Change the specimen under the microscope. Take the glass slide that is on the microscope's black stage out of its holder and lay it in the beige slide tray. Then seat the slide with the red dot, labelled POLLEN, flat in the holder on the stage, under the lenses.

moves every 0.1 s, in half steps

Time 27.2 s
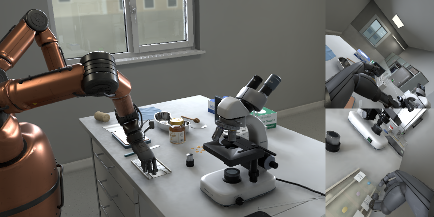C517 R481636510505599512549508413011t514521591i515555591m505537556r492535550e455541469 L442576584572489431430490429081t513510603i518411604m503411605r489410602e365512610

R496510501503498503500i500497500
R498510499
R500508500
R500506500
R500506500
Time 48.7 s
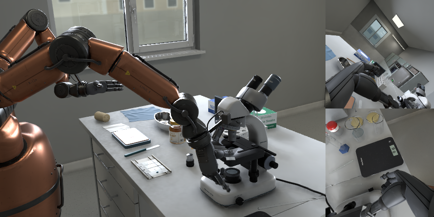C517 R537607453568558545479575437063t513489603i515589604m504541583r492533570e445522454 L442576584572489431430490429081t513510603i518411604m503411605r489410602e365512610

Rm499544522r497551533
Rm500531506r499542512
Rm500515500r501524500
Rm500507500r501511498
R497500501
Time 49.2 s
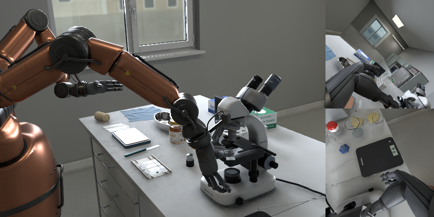C517 R537607453568558545479575437081t513490603i518589604m503589605r489587603e445522454 L442576584572489431430490429081t513510603i518411604m503411605r489410602e365512610

R496508505500502500500
R493514508500506500500r500501500
R493510508
hold
R500500500
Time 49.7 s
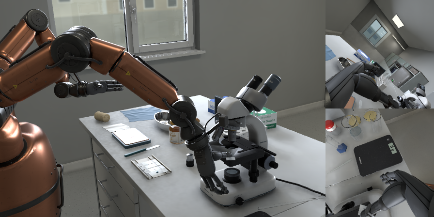C517 R536609454569557543477575438081t513489603i518589604m503590605r490590602e445522455 L442576584572489431430490429081t513510603i518411604m503411605r489410602e365512610

hold
hold
R500502500
R500504500
R498506499
R498508499
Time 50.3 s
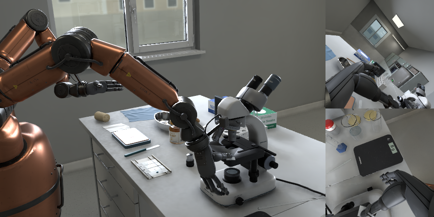C517 R537610454569557543477575438081t513489603i518589604m503590605r490590602e446523455 L442576584572489431430490429081t513510603i518411604m503411605r489410602e365512610

R498508499
R500506500
R500506500
R500508500
R500508500t499504501
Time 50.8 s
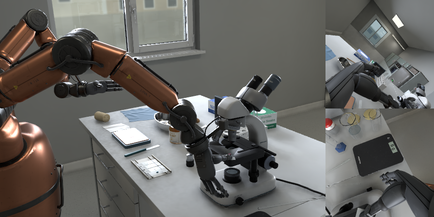C517 R537612454570557543477575438081t514486602i518589604m503590605r490590602e446524455 L442576584572489431430490429081t513510603i518411604m503411605r489410602e365512610

R500510500
R500510500t498507502
R500498500t498509503
Rt497510503
Rt497510503
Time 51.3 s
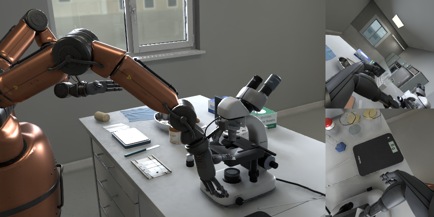C517 R537612455570557544477575438081t514486602i518589604m503590605r490590602e446524455 L442576584572489431430490429081t513510603i518411604m503411605r489410602e365512610

Rt497510503
hold
Rt497510503
R499504502t497511503
R503506516499498502500
R507506530499496502500t496511503
R511508537499494502500
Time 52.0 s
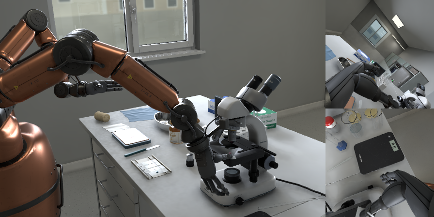C517 R537611457569557545478576438081t514488603i518589604m503590605r490590602e447524457 L442576584572489431430490429081t513510603i518411604m503411605r489410602e365512610

R511508539497492501500
R511508537497484501500t495511503
R511508537497478501500
R510508535499474502500
R511510531499472504500
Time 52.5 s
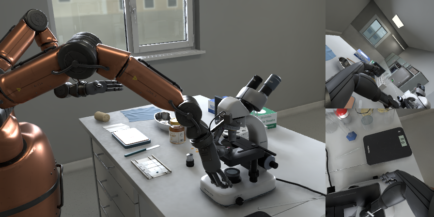C517 R540611467562556555488576436081t514489603i518589604m503590605r490590602e448527457 L442576584572489431430490429081t513510603i518411604m503411605r489410602e365512610

R521510519497468503500t494511503
R531510510497464501500
R536510505497462501500t494512503
R537508501497462501500t496513503
R537508497497468501500t497514503
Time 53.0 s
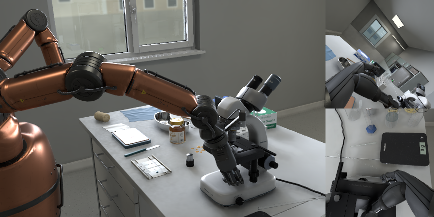C517 R547611470542557571508575435081t510487602i518589604m503590605r490590602e452541453 L442576584572489431430490429081t513510603i518411604m503411605r489410602e365512610

R530506491497476501500
R517502493497486501500t499515504
R506496495
R503492499t503515504
R501492498t504513503
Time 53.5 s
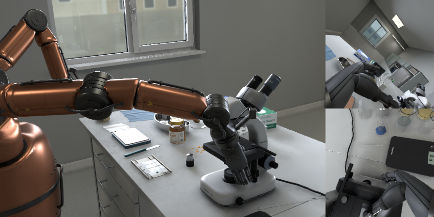C517 R551610469533557575515575436081t508493604i518589604m503590605r490590602e455552456 L442576584572489431430490429081t513510603i518411604m503411605r489410602e365512610

R501496498t504510502
Rt503506501
Rt503503501
Rt502501501
Rt502500500
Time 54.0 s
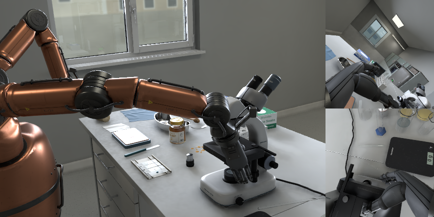C517 R551609469533557575515575436081t513496605i518589604m503590605r490590602e455551456 L442576584572489431430490429081t513510603i518411604m503411605r489410602e365512610

R500500500500500500500t501499500
Rt501499500
Rt500498499
R503498499t500497499
R504498495t499496499
